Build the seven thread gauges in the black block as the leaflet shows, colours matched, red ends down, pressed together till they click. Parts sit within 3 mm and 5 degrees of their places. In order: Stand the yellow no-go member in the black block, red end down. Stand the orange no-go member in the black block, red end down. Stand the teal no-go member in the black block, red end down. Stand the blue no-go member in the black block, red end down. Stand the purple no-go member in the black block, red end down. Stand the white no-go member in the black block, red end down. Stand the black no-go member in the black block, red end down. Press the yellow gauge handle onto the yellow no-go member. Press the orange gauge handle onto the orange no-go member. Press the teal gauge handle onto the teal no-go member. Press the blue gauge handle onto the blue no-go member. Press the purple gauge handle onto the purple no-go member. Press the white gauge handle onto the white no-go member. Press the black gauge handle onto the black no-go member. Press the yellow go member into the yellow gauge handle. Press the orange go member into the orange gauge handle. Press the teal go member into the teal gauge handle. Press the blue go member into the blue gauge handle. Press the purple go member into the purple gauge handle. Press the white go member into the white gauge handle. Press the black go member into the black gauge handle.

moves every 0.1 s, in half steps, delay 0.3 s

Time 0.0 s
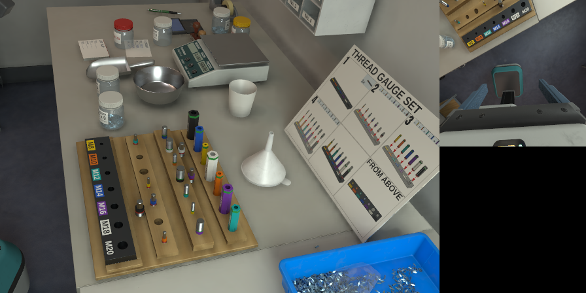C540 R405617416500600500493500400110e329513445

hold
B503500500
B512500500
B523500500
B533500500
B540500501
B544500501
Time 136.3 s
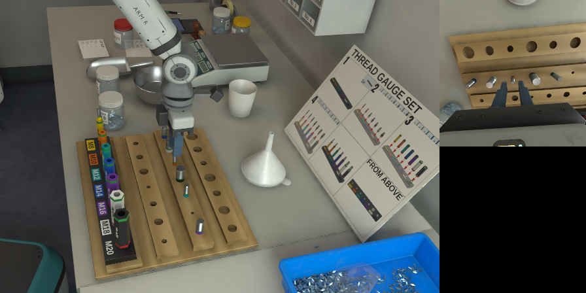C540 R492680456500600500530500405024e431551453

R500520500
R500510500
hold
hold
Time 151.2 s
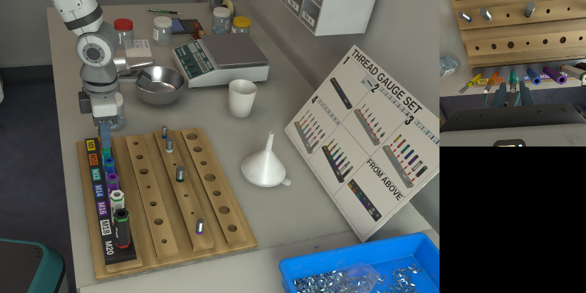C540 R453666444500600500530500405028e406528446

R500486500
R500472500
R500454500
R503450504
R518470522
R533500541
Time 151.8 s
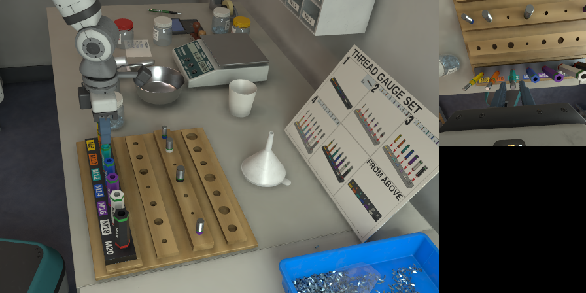C540 R453663444500600500530500405028e403526446

R548524561
R556536572
R559542578
R561546578
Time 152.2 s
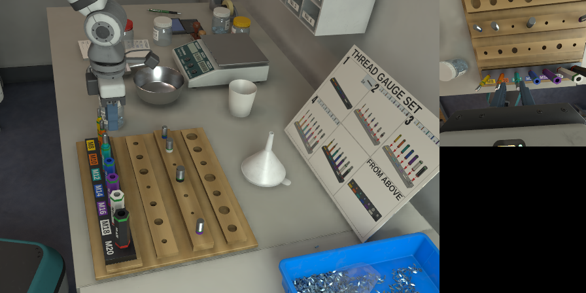C540 R458658450500600500530500405028e401525448

R561548578
R558548576
R555546570
R548544561
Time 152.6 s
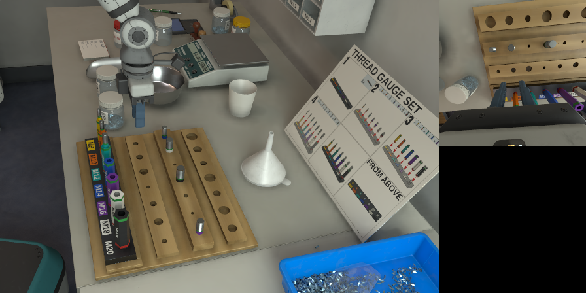C540 R471667466500600500530500405028e413533456

R535534543
R520524527
R508512511
hold
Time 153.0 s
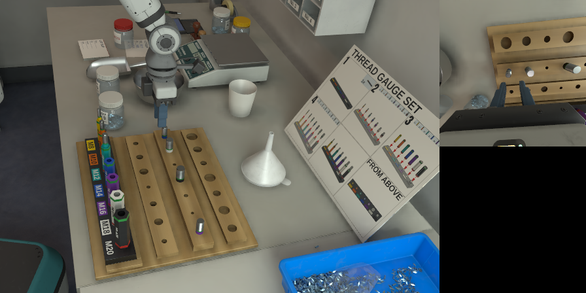C540 R482677480499600500530500405028e424545465

hold
hold
R500506500
R500514500
R500526500
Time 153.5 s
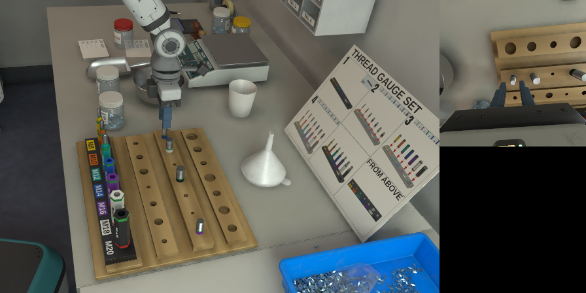C540 R483679482500600500530500405028e427548467

R502534500
R500530500
R500520500
R500508500
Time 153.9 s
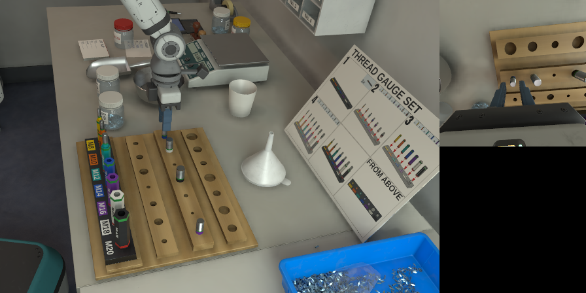C540 R483682482500600500530500405028e428550468

hold
hold
R498500500500500500472
hold
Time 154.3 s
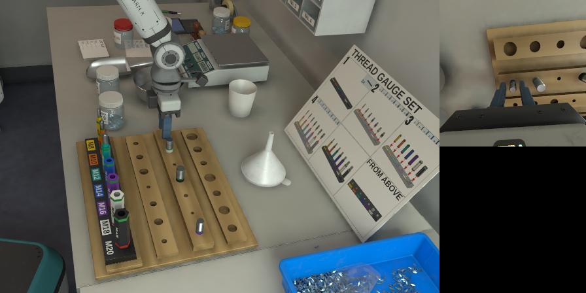C540 R484687482500600500530500405028e430553468

hold
hold
hold
hold
hold
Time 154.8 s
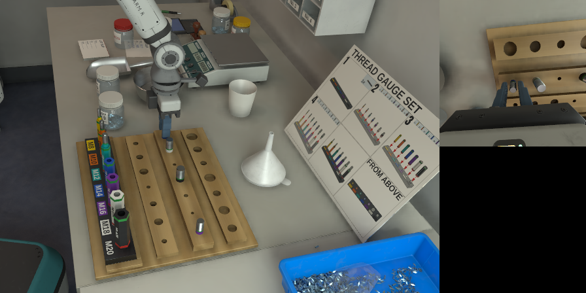C540 R483687482500600500530500405017e430553468

hold
R500488500
R500472500
R500452500
R499438496
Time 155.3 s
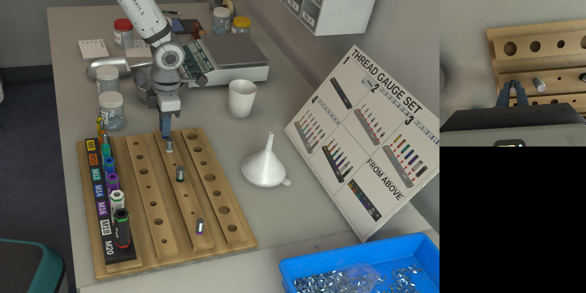C540 R483687482500600500530500405013e430553468

R492442487
R486454472
R474462447
R466462426
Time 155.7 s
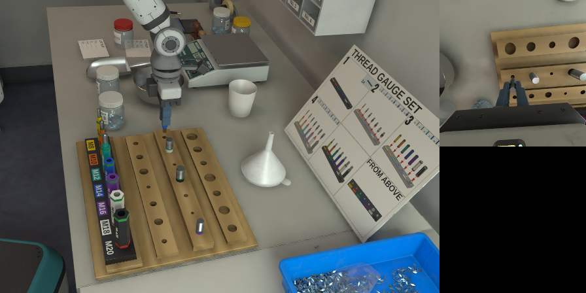C540 R483677482500600500530500405013e426548467

R459462415
R456462412
R456466410
R456468410
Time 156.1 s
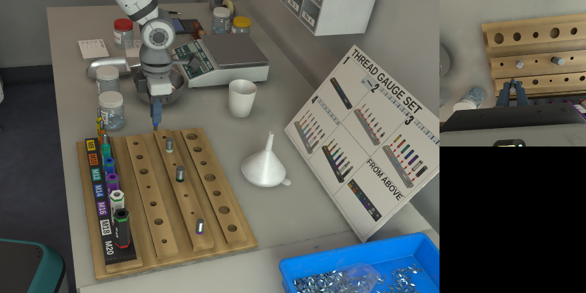C540 R477668470500600501530500405013e419539461

R456470410
R456474410
R456480414
R462486423
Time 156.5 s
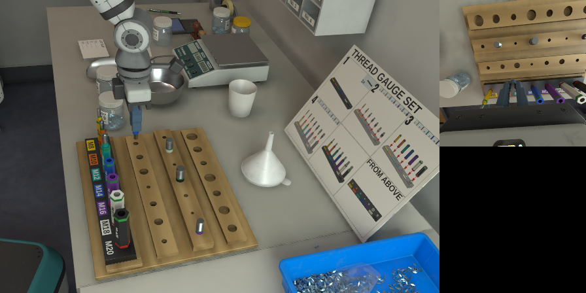C540 R468661451500600501530501405013e410531450

R473498445
R485506468
R494506487
hold
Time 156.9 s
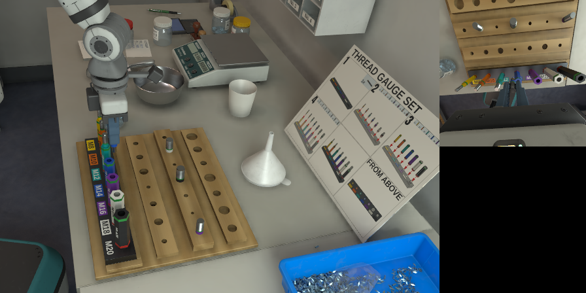C540 R459658434500600501530500405013e402526442

hold
hold
hold
R500502500
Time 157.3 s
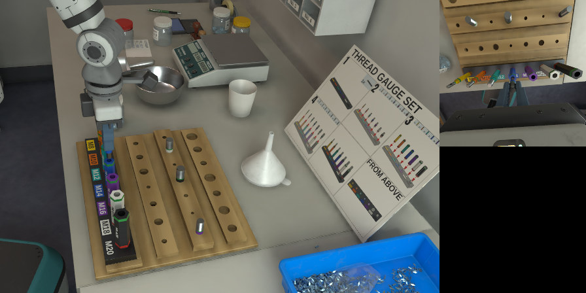C540 R458659431500600500530500405013e402526440

R500504500
R500508500
R498510500
R498512500
R500510500
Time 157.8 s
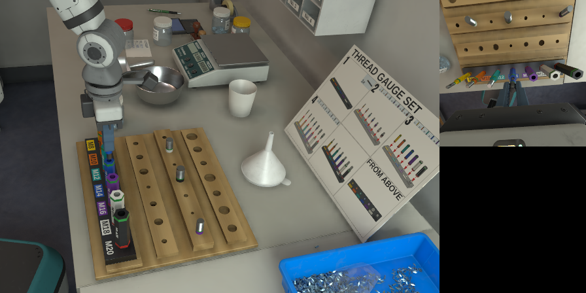C540 R458659432500600500530500405013e402526440

R500510500
R500512500
R500512500
R500512500
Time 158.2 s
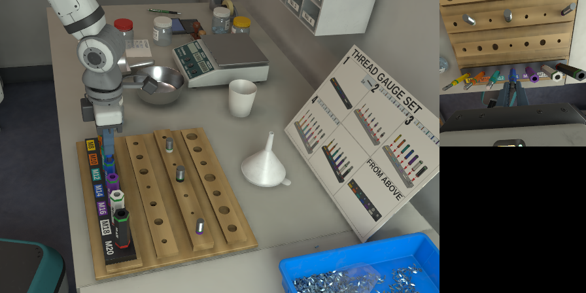C540 R458662432500600500530500405013e404527440

R500510500
R500510500
R500512500
R498516500
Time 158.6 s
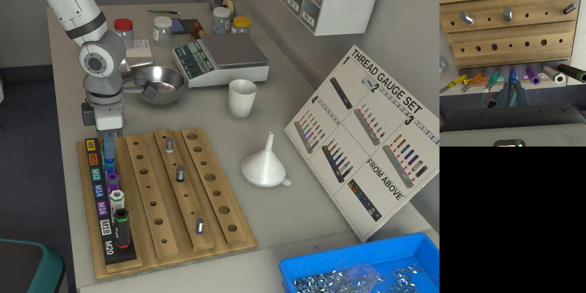C540 R458664432500600500530500405013e406528439

R498518500
R502500500
R500500500
R500500500
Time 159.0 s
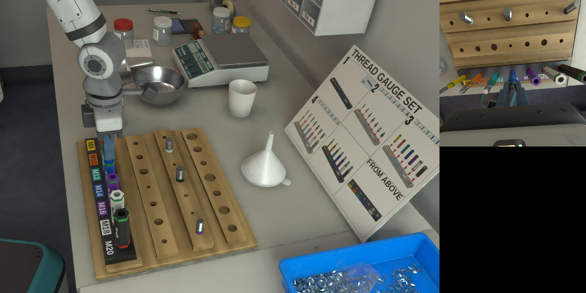C540 R458665431500600500530500405013e407529439

hold
hold
hold
R498500500500500500517
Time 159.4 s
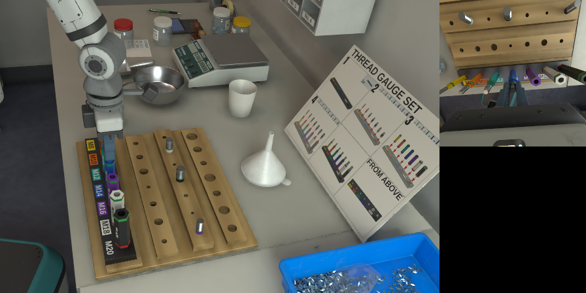C540 R458665431500600500530500405013e407529439

hold
hold
hold
hold
hold
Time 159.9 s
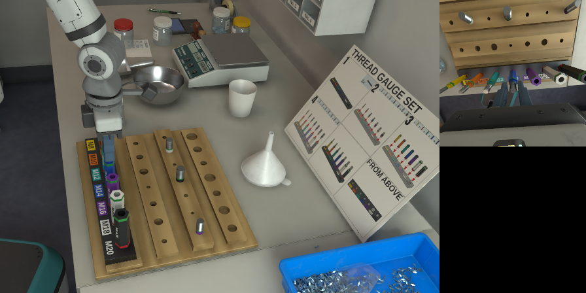C540 R458665432500600500530500405026e407529439

R500484500
R500468500
R502454498
R511452494
R538476482
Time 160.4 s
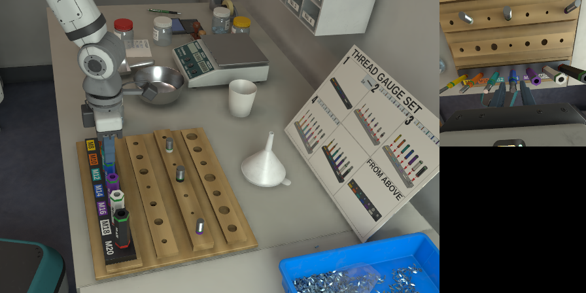C540 R458664432500600500530500405030e406528439

R564506468
R584530457
R594538451
R595542449
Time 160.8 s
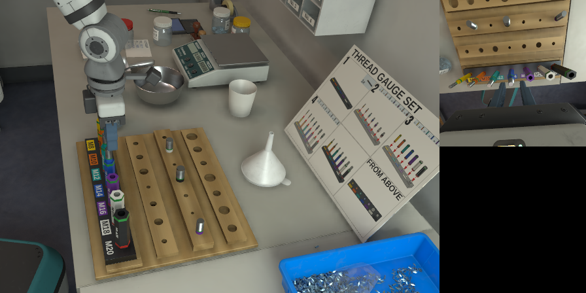C540 R461656430501600500530500405030e402526439

R595544449
R596546451
R594546451
R590546454
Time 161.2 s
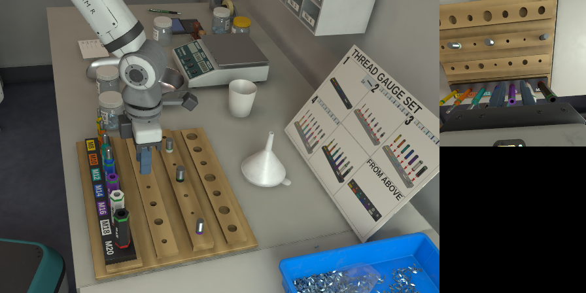C540 R480663420500600500530500405030e417537434

R583546459
R560536470
R536526482
R515512492
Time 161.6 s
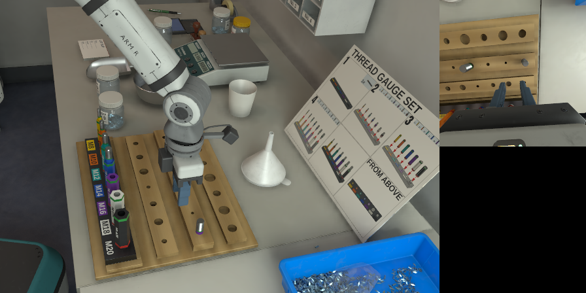C540 R499673410499600500530500405030e431553427

hold
hold
hold
hold
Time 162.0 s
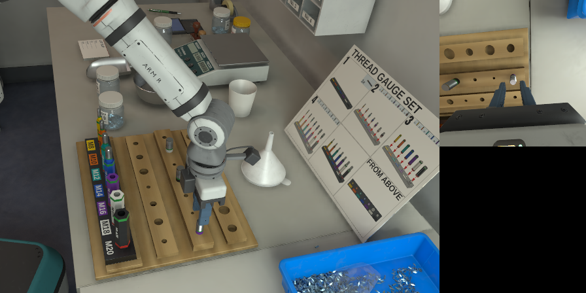C540 R508679405500600500530500405030e437563425

R500506500
R500514502
R500528502
R500534500
R500530500
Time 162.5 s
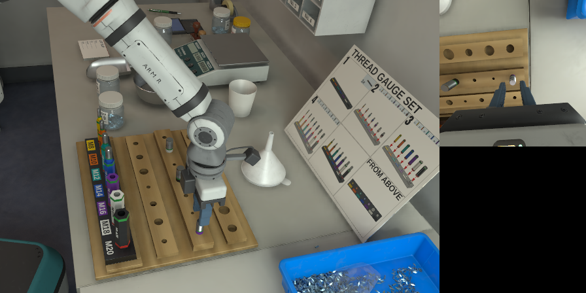C540 R508679405500600500530500405030e437563425

R500520500
R500510500
hold
hold
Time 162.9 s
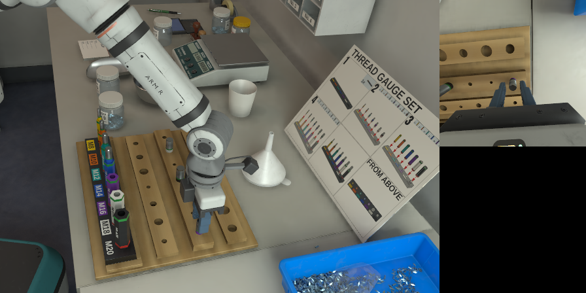C540 R508685405500600500530500405030e439567424

R500500500500500500470
hold
hold
hold
hold
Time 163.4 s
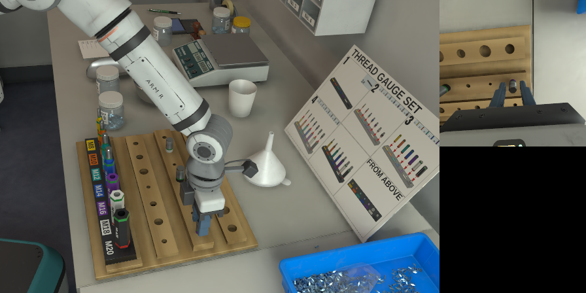C540 R508687405500600500530500405030e440568424

hold
hold
hold
R498486500
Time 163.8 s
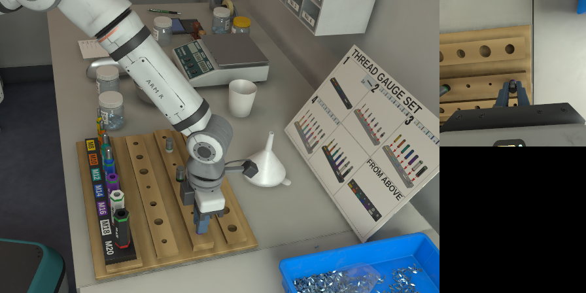C540 R508687405500600500530500405015e440568424

R498472500
R498454500
R494446501
R475442508
R452444514
R430446521
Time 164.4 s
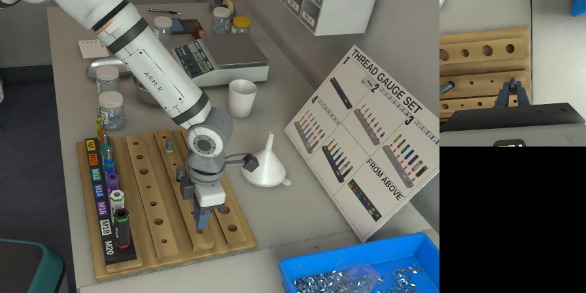C540 R508682405500600500530500405015e438565424

R417448523
R409452526
R407454527
R407460527
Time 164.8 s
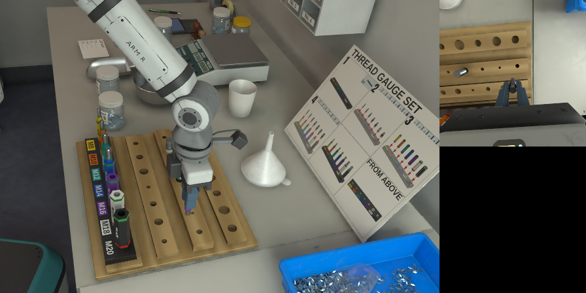C540 R499670408501600500530500405015e430552427

R407464527
R409472524
R419480523
R442494515
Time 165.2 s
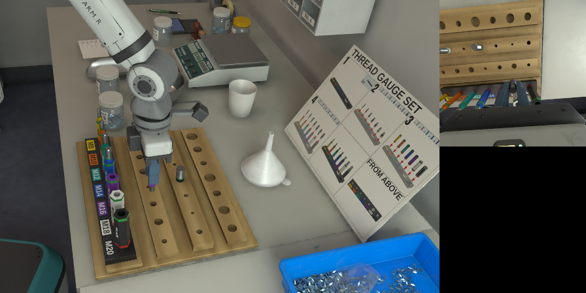C540 R480661413501600500530500405015e416537431

R467506509
R486508504
hold
hold
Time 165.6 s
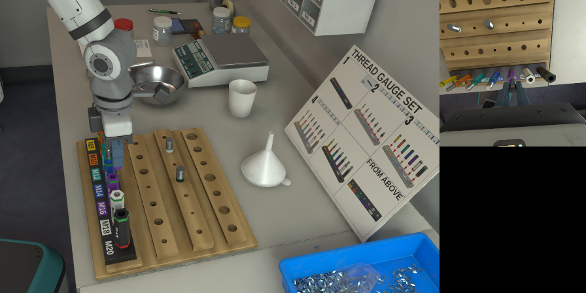C540 R463657418501600500530500405015e404528434

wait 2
R500500500
R500502498
R500508498
R500510500
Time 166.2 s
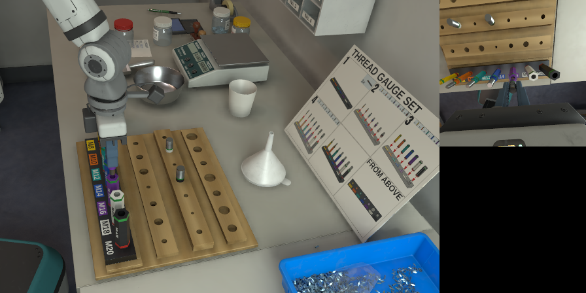C540 R462658419500600500530500405015e404528434

R500512502
R500510500
R500510500
R500512500
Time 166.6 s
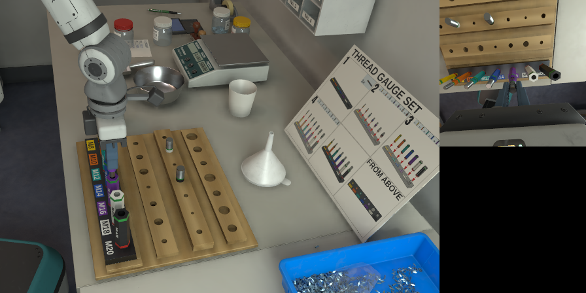C540 R462659418500600500530500405015e405528434

R498512500
R500512500
R500510500
R500510500
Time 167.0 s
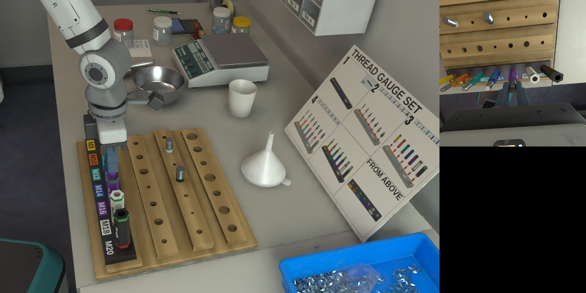C540 R462662419500600500530500405015e407529433

R500510500
R498514500
R500518500
R502500500500500500500
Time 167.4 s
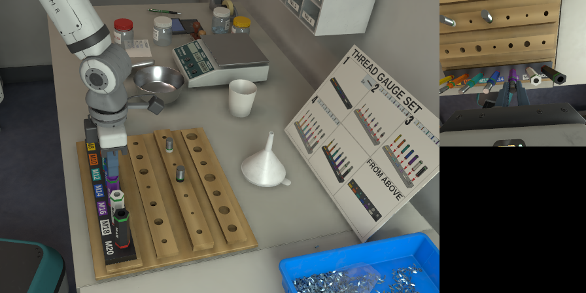C540 R462664419500600500530500405015e408530433

R500498500
hold
hold
hold
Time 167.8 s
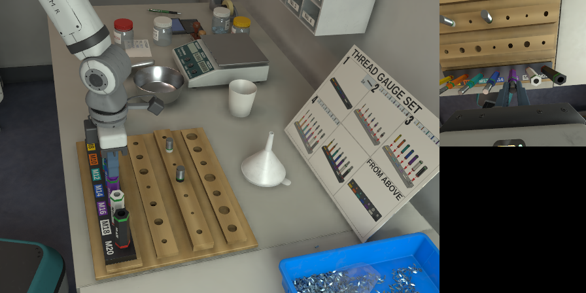C540 R462664419500600500530500405015e408531433

hold
R500498500500500500517
R498500500
hold
hold
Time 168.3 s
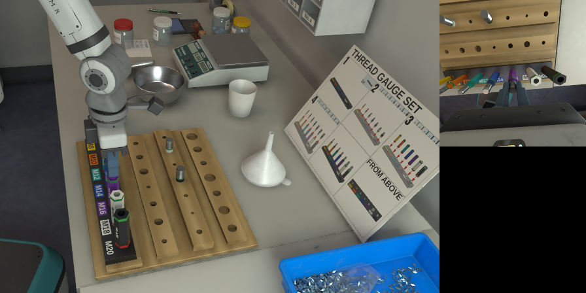C540 R462664419501600500530500405015e408531433

hold
hold
hold
hold
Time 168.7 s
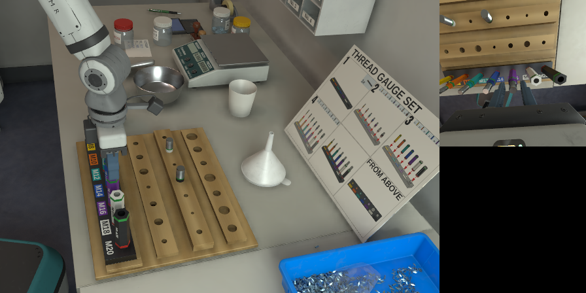C540 R462664419501600500530500405032e408531433

R500486500
R500474500
R503460506
R506456515
R518468538
R530488562500500502500
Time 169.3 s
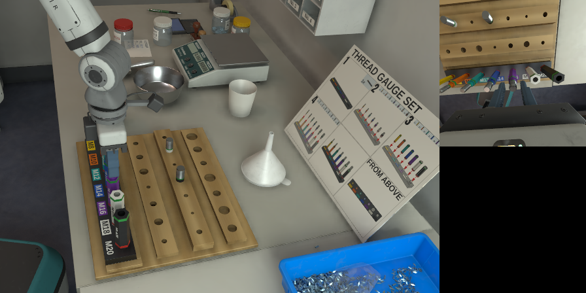C540 R462662419501600500530500405032e406529433

R541510581
R544524588
R544532590
R544536590
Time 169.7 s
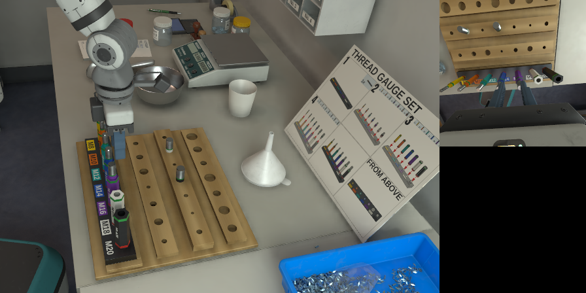C540 R465655426500600500530500405032e404527438

R544538588
R542540587
R541544585
R541546581
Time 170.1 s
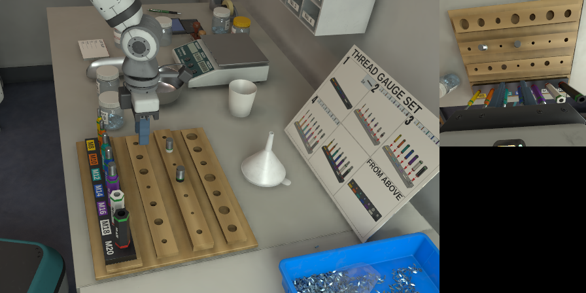C540 R475661445500600500530500405032e413533446

R535544567
R524538551
R512532528
R504526510
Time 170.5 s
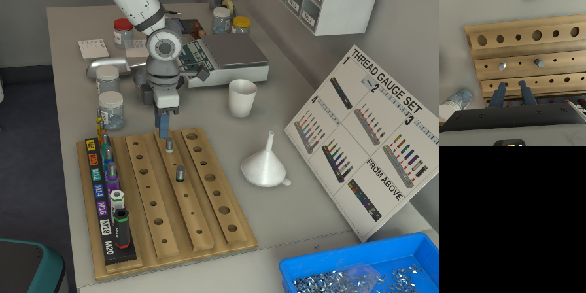C540 R484671462499600500530500405032e423542456

R500516500
hold
hold
hold
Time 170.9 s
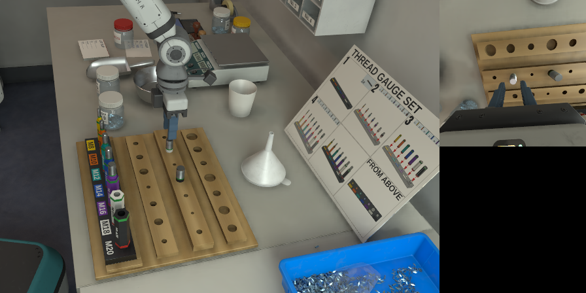C540 R487678470500600500530500405032e428548460

hold
R500506500
R500514500
R500528500
R500536500
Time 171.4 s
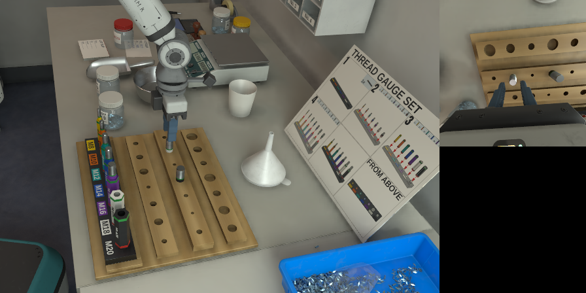C540 R487679469500600500530500405032e428548460

R500532500
R500520500
R500510500
hold
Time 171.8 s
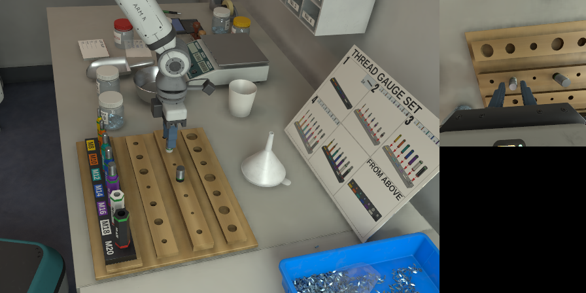C540 R487685469500600500530500405032e431552460

hold
R500498500500500500468
hold
hold
hold
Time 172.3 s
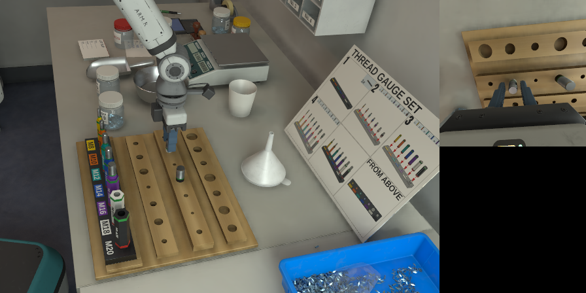C540 R488687469500600500530500405032e432554461

hold
hold
hold
hold
